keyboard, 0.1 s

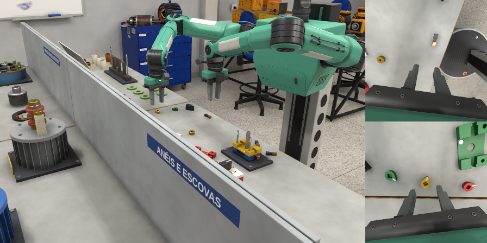R -117 565 1515, 0 100 -1, -73 -1 -68, 44. L 139 502 1407, 0 100 -1, 80 1 59, 32. Base. Camera 622, 0 40 91, 100 -1 0

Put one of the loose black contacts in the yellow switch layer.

L> a2 f13 w11
